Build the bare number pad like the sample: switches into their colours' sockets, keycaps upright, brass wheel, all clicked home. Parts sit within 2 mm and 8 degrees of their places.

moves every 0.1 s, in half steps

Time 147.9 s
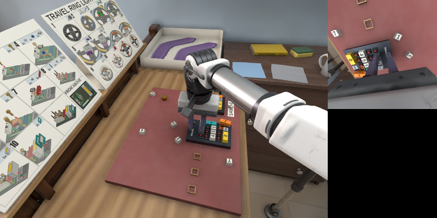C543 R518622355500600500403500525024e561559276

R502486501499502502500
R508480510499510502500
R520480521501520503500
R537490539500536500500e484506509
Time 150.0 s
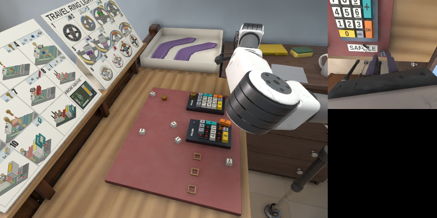C543 R562624401500600500498500600024e537561315

R499518502
R499524502
R500522500
R500514500
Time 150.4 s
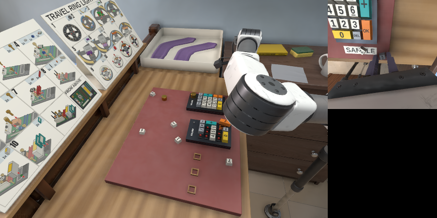C543 R562628401500600500497500600024e536563315

R500506500
hold
hold
R500500500500500500476
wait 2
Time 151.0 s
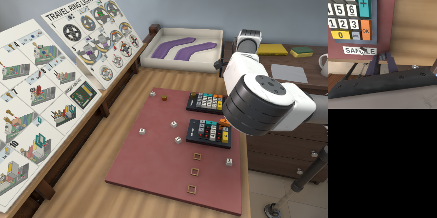C543 R562629401500600500497500600024e536563315

hold
hold
hold
R498498499500502500500
R492484490500512500500
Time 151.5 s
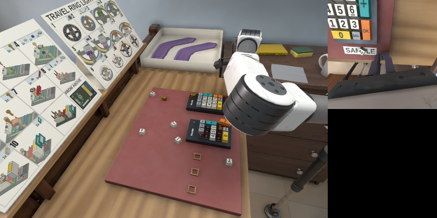C543 R562628401500600500498500600015e536563315

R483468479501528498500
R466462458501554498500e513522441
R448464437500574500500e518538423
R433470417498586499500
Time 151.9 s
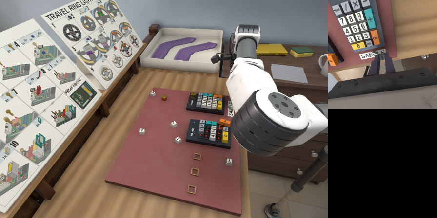C543 R557622395500600501525499597015e539567304

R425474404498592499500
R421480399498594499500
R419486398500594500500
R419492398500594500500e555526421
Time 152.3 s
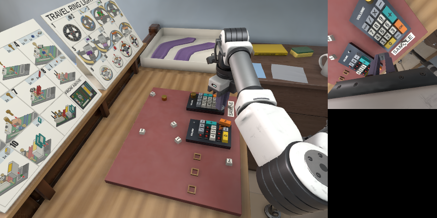C543 R539617373500600501583499556016e547578285

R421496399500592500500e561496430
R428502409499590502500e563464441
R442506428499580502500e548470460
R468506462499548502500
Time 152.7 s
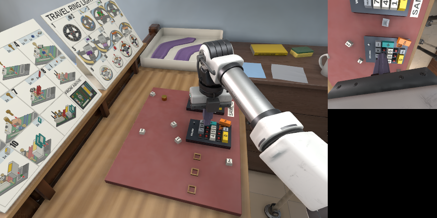C543 R525617354500600500600500498000e559574273

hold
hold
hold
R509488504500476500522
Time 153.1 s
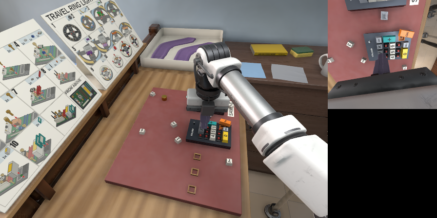C543 R524618353500600500600500491000e560575272

R521476512500448500500
R538472523500420500500
R551480532500404500500
R559490534500396500500
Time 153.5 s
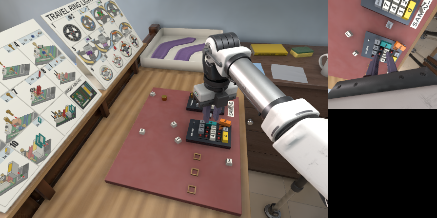C543 R530613357500600500592500540022e561566273

R558496532500398500500
R545506526500410500500e504468512
R531516518500430500500e491502506
R515528510500460500500e488516504
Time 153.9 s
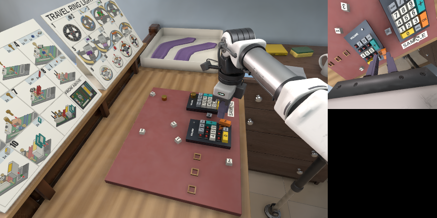C543 R540614362500600500551500586022e562559276

R505532503e492514502
R503522499e497512498
Re499506497
hold
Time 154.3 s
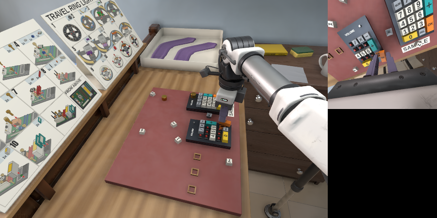C543 R541618363500600500545501589022e561561275

hold
R500508500
R498516499
R500518500
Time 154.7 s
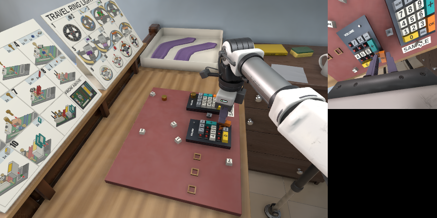C543 R541620363500600500546500589022e561562275

R500514500
R500512500
R500508500
R500504500
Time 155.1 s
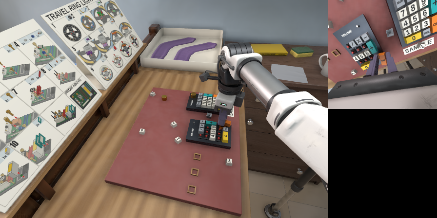C543 R541622363500600500546500589022e561563275

hold
hold
hold
R500502500
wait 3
R500500500500500500478
hold
hold
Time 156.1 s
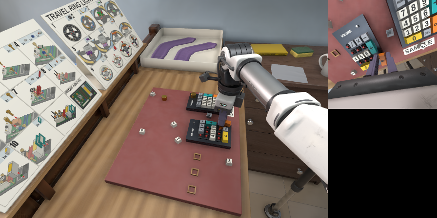C543 R541623363500600500546500589022e560563275

hold
hold
hold
R500496500
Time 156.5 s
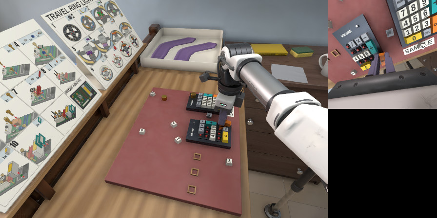C543 R541623363500600500546500589015e560563275

R500490500
R498486496500494500500
R492490490500482500500
R489494488500472500500
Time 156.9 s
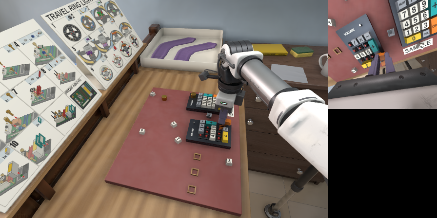C543 R540621362500600500541500591015e562561275

R487500487500468500500
R489502491500474500500
R494502494
hold
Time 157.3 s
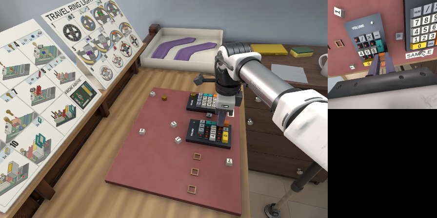C543 R538621360500600500525500597015e563560274

hold
hold
R500502500
R500506500
R500510500
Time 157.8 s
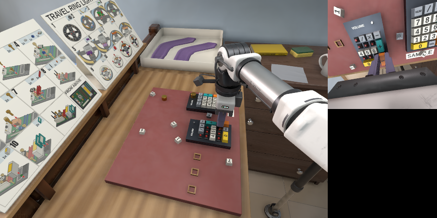C543 R538621360500600500525500597015e563560274

R500510500
R500508500
R500506500
hold
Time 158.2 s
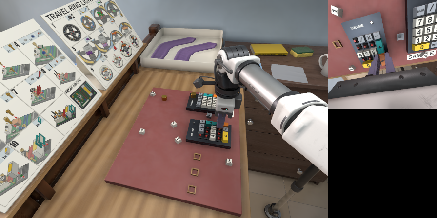C543 R538623360500600500525500597015e563561274

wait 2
R500500500500498500510
R500500500500498500507
R500500500500500500500
hold
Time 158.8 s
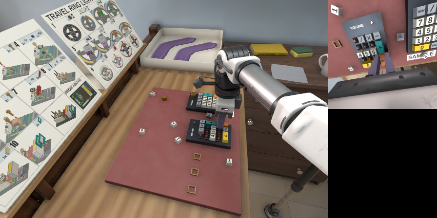C543 R538623360500600500524500597015e563561274

hold
hold
R500496500
R500486500
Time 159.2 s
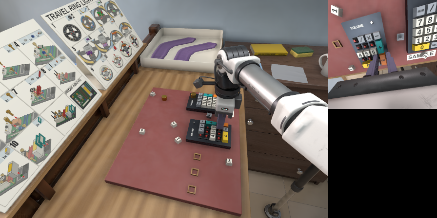C543 R538623360500600500524500597022e563561274

R500482500
hold
hold
hold
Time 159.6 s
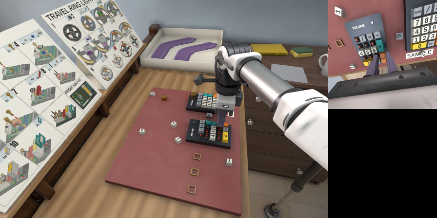C543 R538621360500600500524500597022e564560274

R512500511
R523500523
R521504519
R509512508
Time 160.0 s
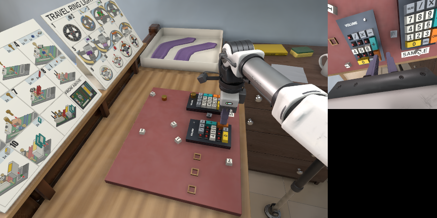C543 R541621363500600500524500597022e562559276

R500524500
R500532500
R500530500
hold
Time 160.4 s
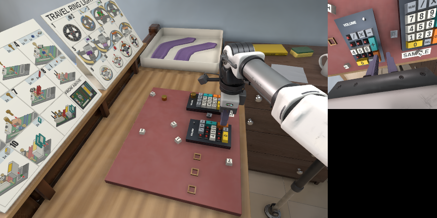C543 R542622363499600499524501597022e561559276

hold
R498506499502500497505
R498486499
R500480500503502499500
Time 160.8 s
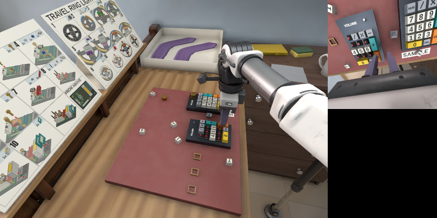C543 R541621363500600499524501597027e562558276

R502484501503506502500
R496492507504522508500
R489496512507540514500
R488498518513564523500
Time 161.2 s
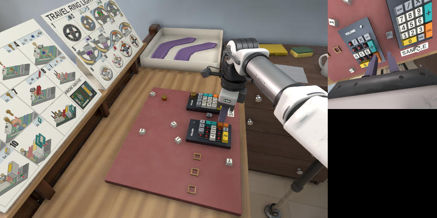C543 R540619365493600504543500590027e562560275

R488498526520580528500
R486500529526590527500
R483500529529594524500
R484502528535594519500e521634461
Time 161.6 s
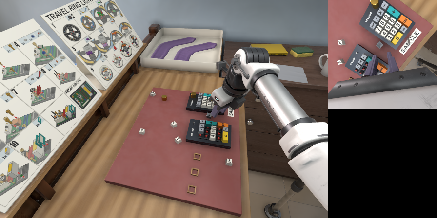C543 R537619370485594530589500546027e565576267

R484504528537594513500e513638480
R483506529539594507500e501634503
R484508528537590503500e486618522
R487508523532574499500
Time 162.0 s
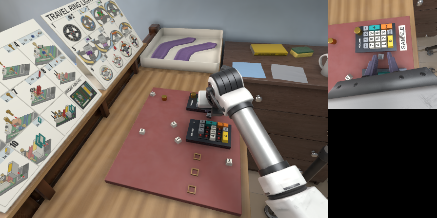C543 R534620375510582557599499484027e566603266

R491508518524556497500
R494510508514532497500
R498514503506514499500
hold
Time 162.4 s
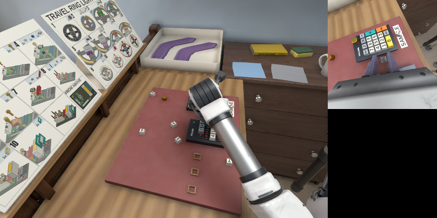C543 R533622377523576561594500465027e563612271

R500504500
hold
hold
R501508498
R501518496
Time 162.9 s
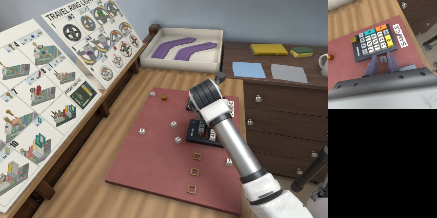C543 R533624377523576560593500465027e563613271

R499522497
R498520499
R500516500
R500512500
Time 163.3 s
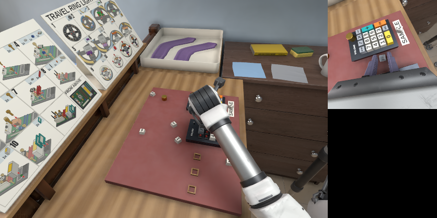C543 R533627377523576560594500465027e564615271

hold
hold
hold
R500500500500500500473
hold
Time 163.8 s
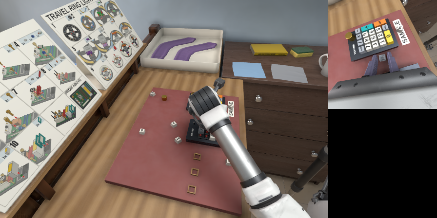C543 R533628377523576560594500465025e564615271

hold
hold
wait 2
R500496500
R500488500
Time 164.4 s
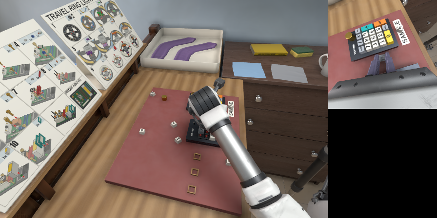C543 R533628377523576560594500465017e564615271

R497480498497500501500
R493474496493500503500
R476474489478500507500
R451476477455500518500
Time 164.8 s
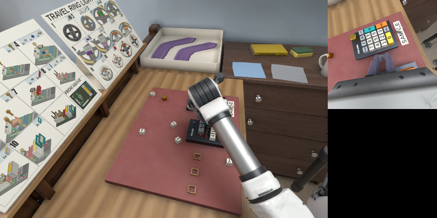C543 R532624376522579558594500465017e561609271

R426484467432500527500
R408490461417500531500
R402496456410500534500
R399500454408500537500
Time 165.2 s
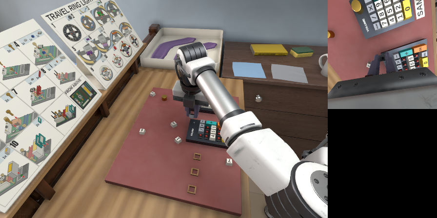C543 R514621368503600505594499465017e548578285

R405508456412500535500e459384612
R412514458418500532500e468404616
R433522467437500525500e477442593
R460530481464500517500e483486554
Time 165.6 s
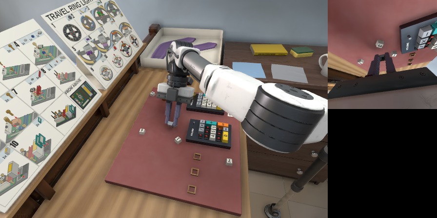C543 R498623361484588455594499465017e541560307

R482530491486500507500
R495522497
R500512500
hold
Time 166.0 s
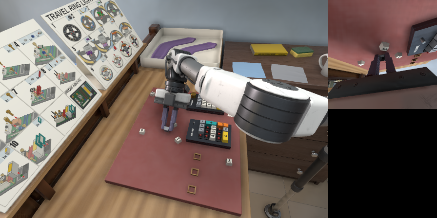C543 R494628360480582446594500465017e539561309

hold
R501502498
hold
R500500500500500500510
R500500500500500500509
hold
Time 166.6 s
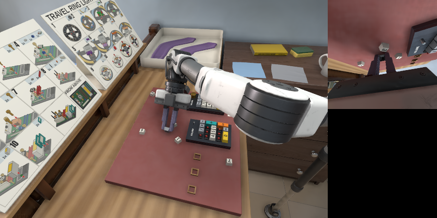C543 R494628359480582446594500465017e539561309

R500500500
hold
hold
R500494500
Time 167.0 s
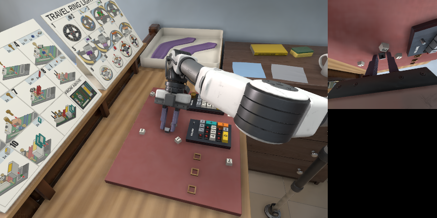C543 R494628359480582446594500465026e539561309

R500482500
R500476500507500497500
R500476500523500491500
R502486501543500483500
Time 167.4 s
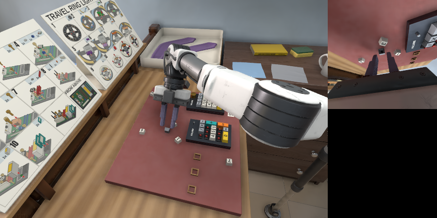C543 R494623360483588455594500465026e541560306

R502492501565500474500
R501500503570500475500
R499506502558500478500
R501510503535500487500
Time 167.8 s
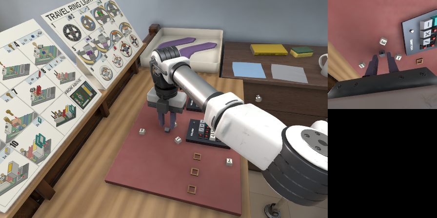C543 R495624360499600496594500465026e546570289

R501506503516500494500
hold
hold
hold
R500492500516500494500
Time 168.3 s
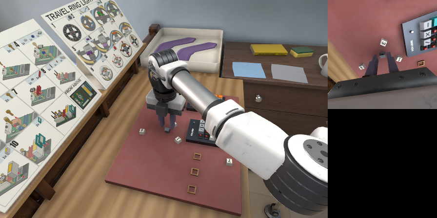C543 R495624360500600500594500465026e547572287

R500486500538498487500
R500490500564496476500
R501496503582496471500
R499504502575496473500
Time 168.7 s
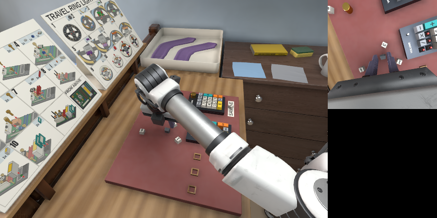C543 R495622360514591539594500467026e552588278

R499508502554498481500
R501506503528500490500
hold
hold
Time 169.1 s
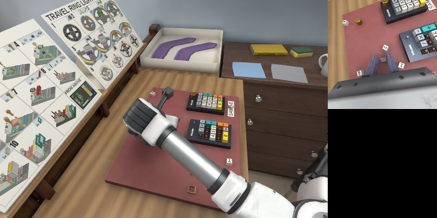C543 R495623360521577561595500468026e555600276

R500500500
R500502500
R498506499
R499512497500498500500
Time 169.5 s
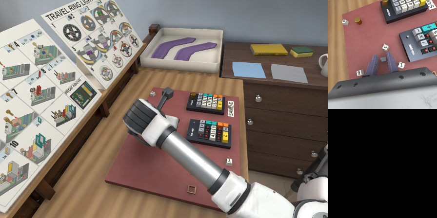C543 R494624360521577561595500468026e555600276

R501518498
R501520498
R500516500
R500512500
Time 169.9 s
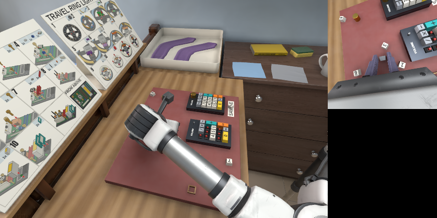C543 R494627360520577561595500469026e555602275

hold
hold
hold
R500500500500500500474
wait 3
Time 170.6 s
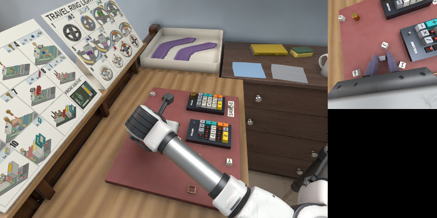C543 R495628360520577561595500469019e555602275

hold
hold
R500496500
R500488500
R500484500497500501500
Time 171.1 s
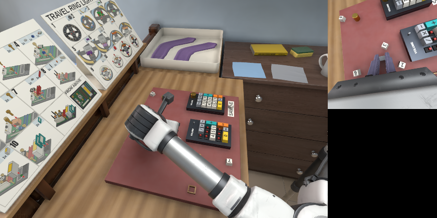C543 R495627360520577561595500469016e555602275

R500486500491500503500
R500492500469500511500
R500496500438500521500
R500496500411502529500
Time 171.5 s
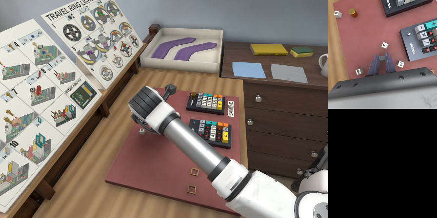C543 R495625360514589542595500469016e553591277

R499498497400500534500
R498502496400500534500
R499506494403500534500e453402620
R499506497422500527500
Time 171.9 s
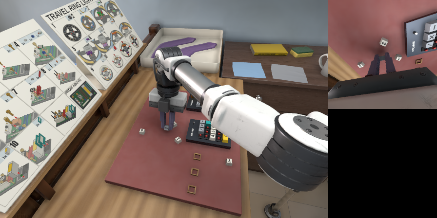C543 R494625360494598482595500468016e543565296

R500510500450500517500
R498514499478500507500
R500514500
R501510498498500499500
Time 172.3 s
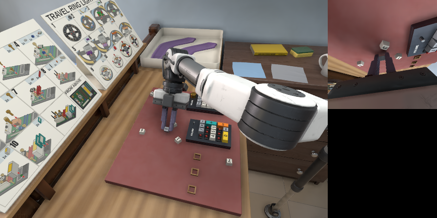C543 R494628359484587453595500468016e540561306

hold
hold
hold
R500500500502500501510
R499500502502500501509
